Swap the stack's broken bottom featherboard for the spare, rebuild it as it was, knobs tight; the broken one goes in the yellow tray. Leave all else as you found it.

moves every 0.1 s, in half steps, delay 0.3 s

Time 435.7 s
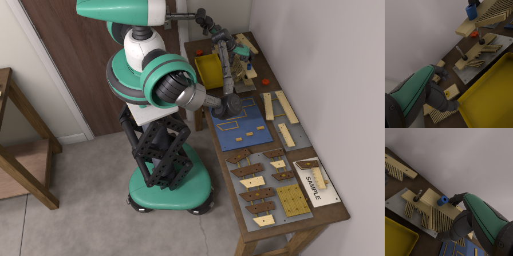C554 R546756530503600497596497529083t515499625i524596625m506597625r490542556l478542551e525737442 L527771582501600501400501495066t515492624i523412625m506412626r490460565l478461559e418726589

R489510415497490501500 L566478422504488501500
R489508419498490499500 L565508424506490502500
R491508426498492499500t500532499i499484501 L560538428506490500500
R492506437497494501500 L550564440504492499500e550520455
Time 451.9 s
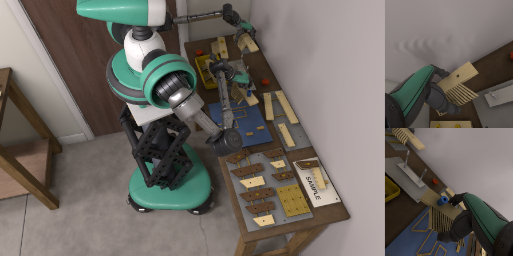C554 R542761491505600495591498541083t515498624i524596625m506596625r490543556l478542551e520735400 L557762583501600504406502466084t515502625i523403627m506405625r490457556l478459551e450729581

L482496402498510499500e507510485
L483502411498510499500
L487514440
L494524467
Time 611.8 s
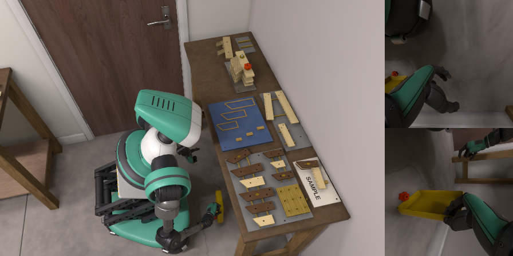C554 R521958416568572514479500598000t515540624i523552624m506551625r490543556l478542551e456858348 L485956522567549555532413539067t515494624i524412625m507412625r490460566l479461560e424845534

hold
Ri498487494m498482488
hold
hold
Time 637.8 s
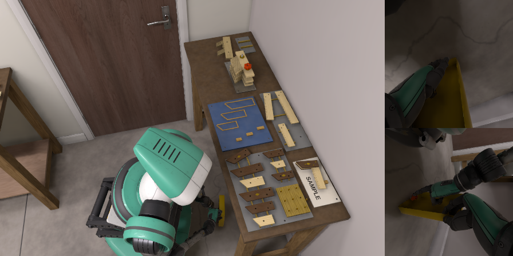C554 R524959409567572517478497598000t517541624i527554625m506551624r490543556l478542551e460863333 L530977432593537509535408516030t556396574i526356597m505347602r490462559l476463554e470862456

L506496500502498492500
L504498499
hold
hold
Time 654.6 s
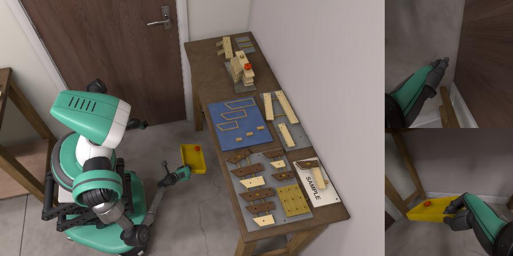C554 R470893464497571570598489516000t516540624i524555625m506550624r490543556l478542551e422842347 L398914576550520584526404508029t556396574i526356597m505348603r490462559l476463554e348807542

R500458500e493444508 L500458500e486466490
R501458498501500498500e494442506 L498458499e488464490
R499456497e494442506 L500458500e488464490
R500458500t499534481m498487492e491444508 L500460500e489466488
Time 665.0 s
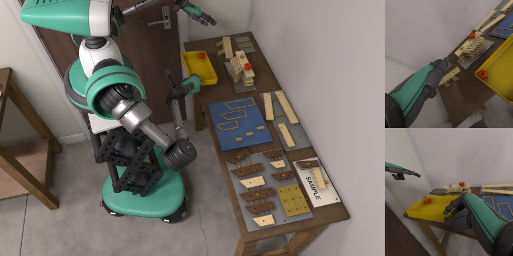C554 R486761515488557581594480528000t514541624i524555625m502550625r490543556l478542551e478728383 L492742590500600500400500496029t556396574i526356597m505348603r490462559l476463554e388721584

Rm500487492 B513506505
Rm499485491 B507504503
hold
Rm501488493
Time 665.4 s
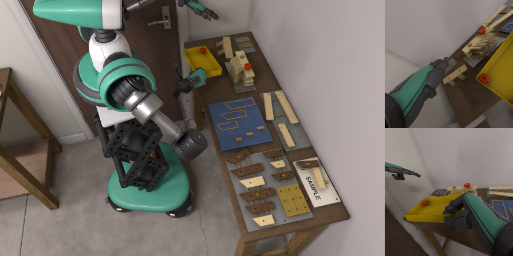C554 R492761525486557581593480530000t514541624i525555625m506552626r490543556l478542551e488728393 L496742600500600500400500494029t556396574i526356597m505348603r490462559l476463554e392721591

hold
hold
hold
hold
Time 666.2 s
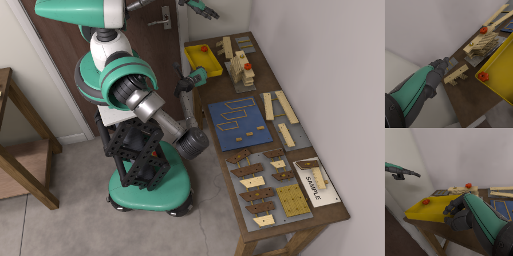C554 R492761526486557581593480530000t514541624i524555625m504551625r490543556l478542551e489728395 L496742601500600500400500494029t556396574i526356597m505348603r490462559l476463554e393721593

R523534520506508494500
R525536520506508494500t500532483i494479489
R523540520506508494500
R520542517506508494500
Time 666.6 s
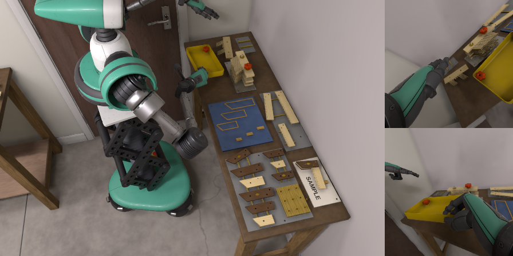C554 R494764528489555582594478528000t514541624i524555625m504551625r490543556l478542551e489730397 L496741600500600500400500494029t556396574i526356597m505348603r490462559l476463554e393721593

R517546514504506495500
R515546513503504497500
R514546510503502497500
R510548507
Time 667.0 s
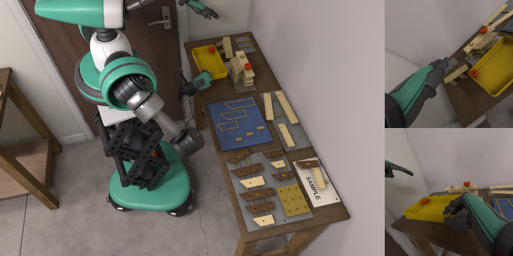C554 R499773532496553585594473522000t514541624i525554625m504551625r490543556l478542551e485737402 L496742601500600500400500494029t556396574i526356597m505348603r490462559l476463554e393721593

R505546504
R501540503
R500526500
R498514499
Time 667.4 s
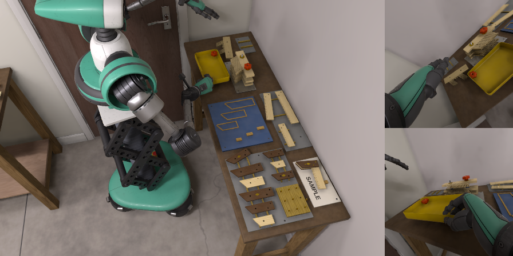C554 R502784534497552585594472520000t514541624i525554625m504551625r490543556l478542551e482742406 L496742601500600500400500494029t556396574i526356597m505348603r490462559l476463554e393721593

hold
hold
hold
hold
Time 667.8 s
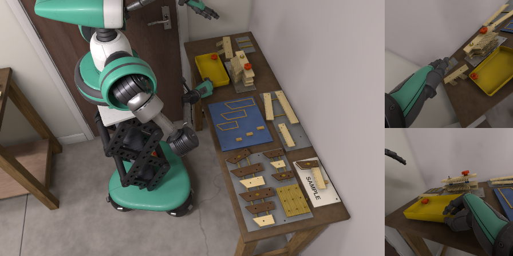C554 R502789535497553585594472520000t514541624i525554625m504551625r490543556l478542551e480744408 L496742601500600500400500494029t556396574i526356597m505348603r490462559l476463554e393721593

R502500501
R502502501501502498500i493478489m501487492
R499502502501504498500
R497504501502504501500
Rt501532483m498485491
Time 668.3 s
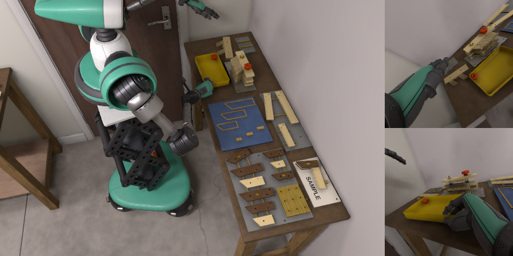C554 R502789535498553585594472520000t514541624i525554625m504551625r490543556l478542551e480744408 L496742601500600500400500494029t556396574i526356597m505348603r490462559l476463554e393721593

R500500500i494480489m497484490
hold
hold
R501498498499502502500i495478488m500485491
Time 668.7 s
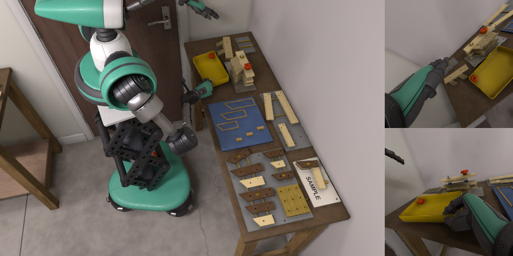C554 R502790535499552585594472518000t514541624i525553625m506552626r490543556l478542551e479745409 L496742601500600500400500494029t556396574i526356597m505348603r490462559l476463554e393721593

R503496499498502506500
R503496499498502508500
R503496499498504508500
R503496497498504506500
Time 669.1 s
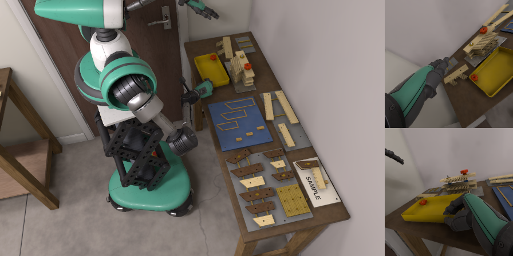C554 R502790535499553585595473517000t514541624i523554625m505551625r490543556l478542551e479745409 L496742601500600500400500494029t556396574i526356597m505348603r490462559l476463554e393721593

R503496497500502506500
hold
hold
hold
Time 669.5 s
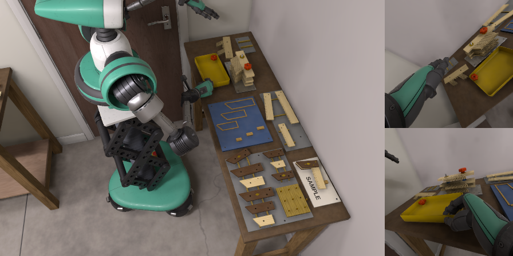C554 R503789535498554584596479516000t514541624i524553625m505552625r490543556l478542551e480744409 L496742601500600500400500494029t556396574i526356597m505348603r490462559l476463554e393721593

Lt503502501i500502502m500501501
Lt518519511i500510510m500507506
Lt521548530i499518517m501521515r500499502l501500501
Lt501576544i498527521m501531519r500499504l501499503
Lt458591540i498527518m501537516r500499505l502499504
Lt441573522i498520511m501526508r500499505l502499504
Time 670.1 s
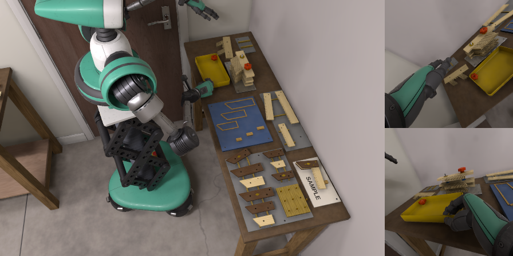C554 R503789534497554584597480516000t514541624i524553625m505552625r490543556l478542551e480744408 L496742601500600500400500494033t565405580i526362603m505352607r490462559l476463554e393721593

Rt503532484m499484490 Lt457542506i499511505r500498504l501499503
Lt481520497l501499502
Lt491508498
L509502499t493495500i500506501m500506500
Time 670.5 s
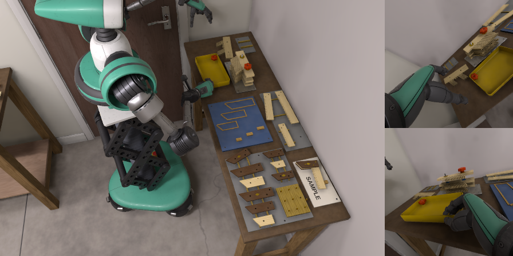C554 R503789534497554584597480516000t514541624i524553625m505552625r490543556l478542551e480744408 L496742601500600500400500494094t530500626i524391623m506391625r490461565l478462558e393721593

L525506499500496500500t495489501i500511501m500512500
L544512499500494500500t498492501i500513501m500512500
Rt503532483m498483489 L559516499500492500500t500495500i500506500m500505500
L565524499500492500500t500499500i500501500
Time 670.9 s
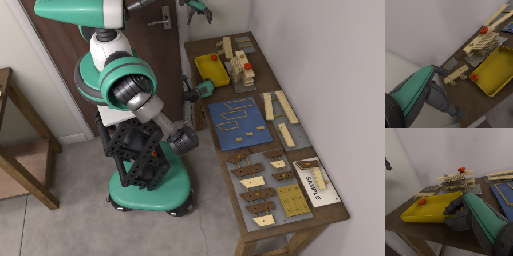C554 R503789534497554584597480516000t514540624i524553625m507551625r490543556l478542551e480744408 L497742600500600500400500493096t516508624i523397625m507396625r490460566l479461560e394721593

R500500500500500500500 L566528497501492498500t500493501i500503501m500503500r500500499l500500499
R500498500 L562534494501490498500t500498500i500501500m500502500l501500500
L559538491503490499500t500494500i500504500m500503500l500500499
L554544487503490499500t501484500i500508500m500507500r500500497l500499498
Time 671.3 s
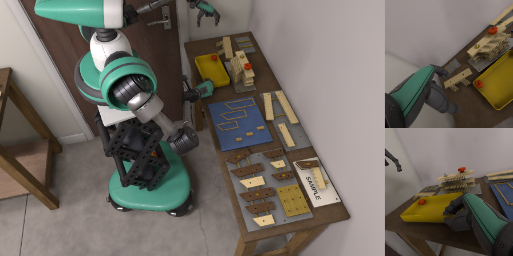C554 R503789534497554584597480516000t514540624i524553625m505551625r490543556l478542551e480744408 L510746600499600499401499488081t515501625i523406625m507404625r490460566l479461560e405724590

L549550484501488498500t500502500i500499500m500501500r500500501l500500501
L540554479501488498500r500500501l500500501
L530556476500488500500
L521560471500492500500t500504499
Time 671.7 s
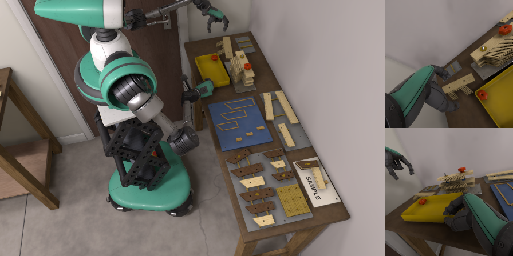C554 R503789535497554584597480516000t514540624i524553625m505551625r490543556l478542551e480744408 L522755598500600500402500481064t516490625i523412626m506410625r490460564l478461558e416726585

L518560468
L513564471
Rt504532483 L510564476
L505558483
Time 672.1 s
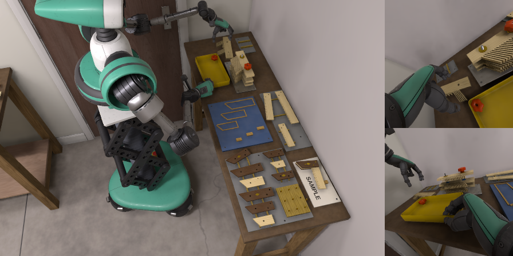C554 R503789534497554584597480516000t514540624i524553625m505551625r490543556l478542551e480744408 L528767593500600499403500474076t515498625i523408626m507408625r490460566l478461560e421730580

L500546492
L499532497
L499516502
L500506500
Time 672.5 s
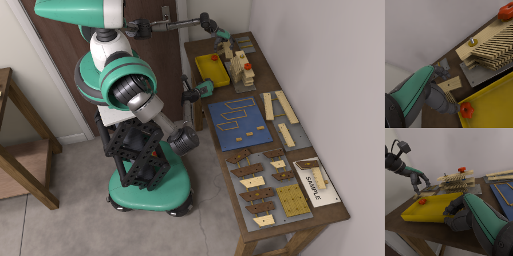C554 R503789534497554584597480516000t514540624i524553625m505551625r490543556l478542551e480744408 L530780588500600500403500474076t515499624i523408626m507408625r490460566l478461560e422734575

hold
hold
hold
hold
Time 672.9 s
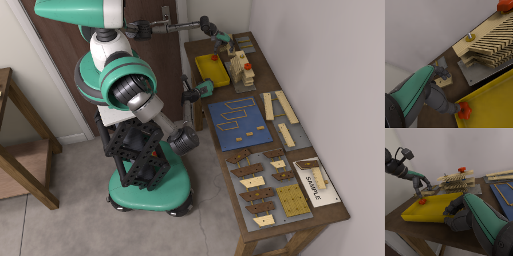C554 R503789534497554584597480516000t514540624i524553625m505551625r490543556l478542551e480744408 L530784588500600500403500474076t515499624i523408626m507408625r490460566l478461560e422736574

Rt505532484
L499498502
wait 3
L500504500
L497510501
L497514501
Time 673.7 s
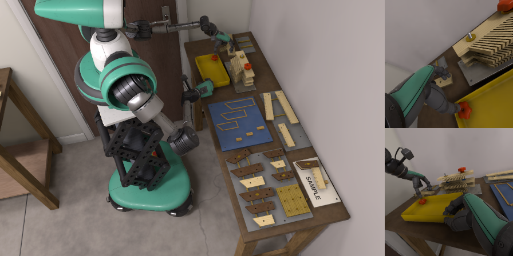C554 R503789534497554584597480516000t514540624i524553625m505551625r490543556l478542551e480744408 L530784589500600500403500474076t515499624i523408626m507408625r490460566l478461560e422736574

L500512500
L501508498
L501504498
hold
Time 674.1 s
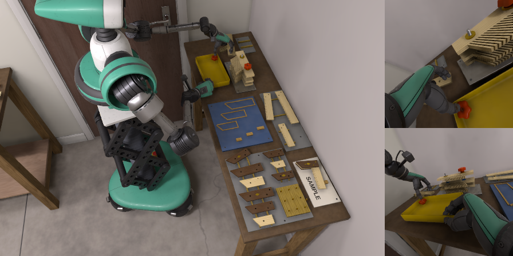C554 R503789534497554584597480516000t514540624i524553625m505551625r490543556l478542551e480744408 L530786589500600500403500474076t515499624i523408626m507408625r490460566l478461560e422736574

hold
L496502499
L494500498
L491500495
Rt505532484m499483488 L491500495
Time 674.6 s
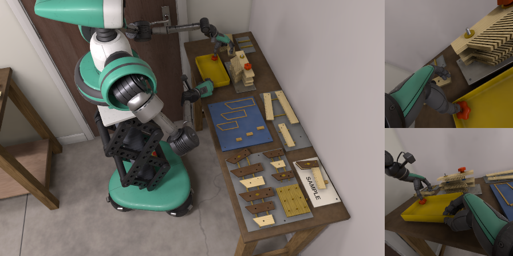C554 R503789534497554584597480516000t514540624i524553625m505551625r490543556l478542551e480744408 L530786589500600500403500474076t515499624i523408626m507408625r490460566l478461560e422736574

L493500496
L495500496
hold
L498500499
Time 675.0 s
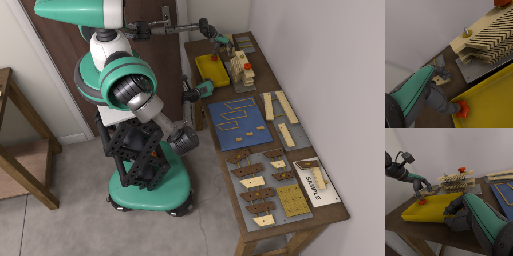C554 R503789534497554584597480516000t514540624i524553625m506551625r490543556l478542551e480744408 L528786588500600500403500474076t515498624i523408626m507408625r490460566l478461560e421737574

hold
hold
L501500503
L503498503
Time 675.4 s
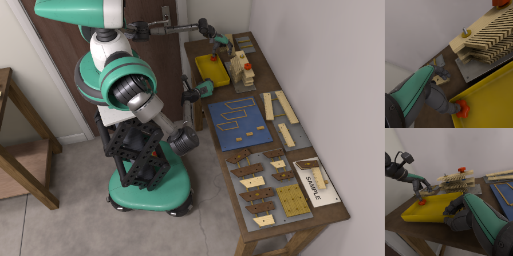C554 R503789534497554584597480516000t515540624i524553625m506551625r490543556l478542551e480744408 L528786587500600500403500474076t515499624i523408626m507408625r490460566l478461560e420737574

L504496501
L504492501
Rt505532484m498482488 L501490504
L499492510
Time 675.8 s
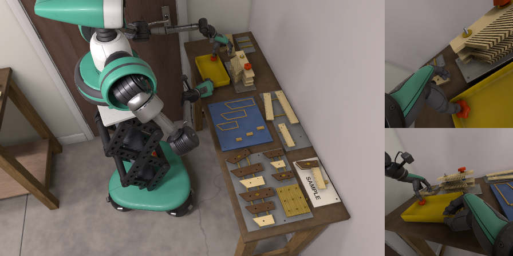C554 R503789534497554584597480516000t515540624i524553625m506551625r490543556l478542551e480744408 L528786588500600500403500474076t515499624i523408626m507408625r490460566l478461560e420737574

L502496513
L504500514
L504500508
L501502503
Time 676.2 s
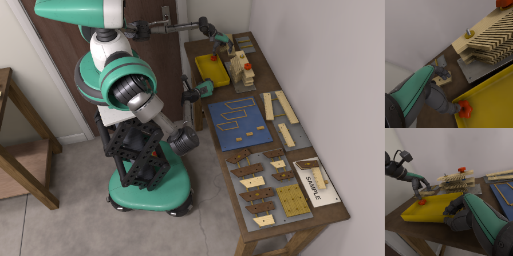C554 R503789534497554584597480516000t515540624i524553625m506551625r490543556l478542551e480744408 L528785589500600500403500474076t515499624i523408626m507408625r490460566l478461560e421736575

hold
hold
hold
L497500495
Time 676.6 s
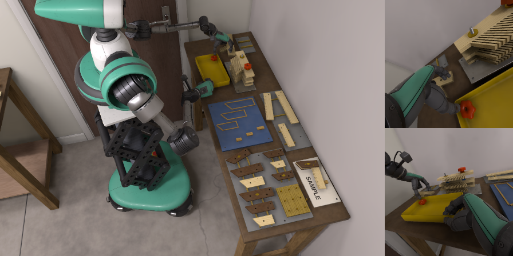C554 R503789534497554584597480516000t515540624i524553625m506551625r490543556l478542551e480744408 L529785591500600500403500474076t515499624i523408626m507408625r490460566l478461560e422736575

L496502492
L498506493
L499506497
hold
L499502497
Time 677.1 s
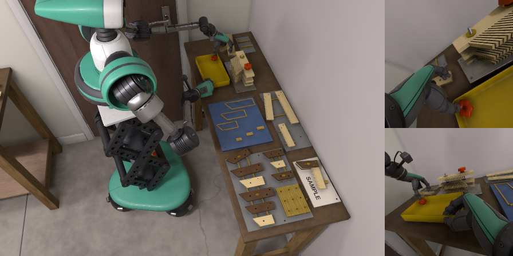C554 R503789534497554584597480516000t515540624i524553625m506551625r490543556l478542551e480744408 L529786590500600500403500474076t515499624i523408626m507408625r490460566l478461560e421736575

L497500495
L497500491
L497500491
L497500489
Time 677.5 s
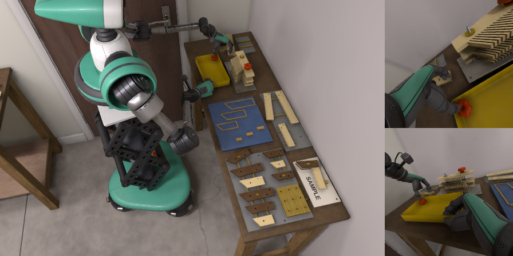C554 R503789534497554584597480516000t515540624i524553625m506551625r490543556l478542551e480744408 L529786589500600500403500474076t515499624i523408626m507408625r490460566l478461560e421736574

L497500489
L495502490
L496502492
L499500497
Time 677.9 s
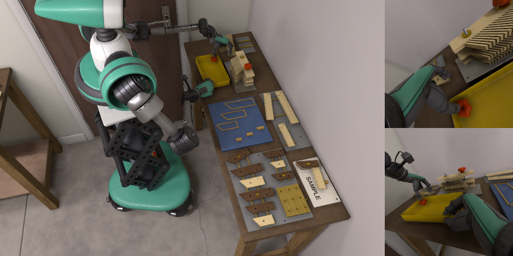C554 R503789534497554584597480516000t515540624i524553625m506551625r490543556l478542551e480744408 L528786587500600500403500474076t515499624i523408626m507408625r490460566l478461560e420737574

hold
Rt506532484m498481487
hold
L499500496
